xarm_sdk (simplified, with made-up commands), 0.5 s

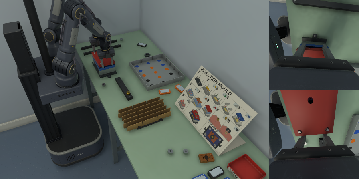R 355 -101 103, 0 -3 -100, 100 2 0, 60. L 351 99 104, 0 3 -100, 100 2 0, 60. Base. Camera 4 -1388 1058, 30 68 -67, 92 -40 0
right.set_servo_cartesian([355.2, -101.0, 103.3, 179.7, 1.6, 91.0])
right.set_gripper_position(462)
left.set_servo_cartesian([351.4, 99.1, 103.6, -179.8, -1.8, 91.1])
left.set_gripper_position(464)
base.move(0.0, 0.0, 0.0)

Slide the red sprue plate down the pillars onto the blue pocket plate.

right.set_servo_cartesian([357.5, -87.8, 92.4, 179.2, -0.1, 91.3])
left.set_servo_cartesian([355.3, 86.1, 94.6, -180.4, 0.1, 91.3])
base.move(0.1, 0.1, 0.0)
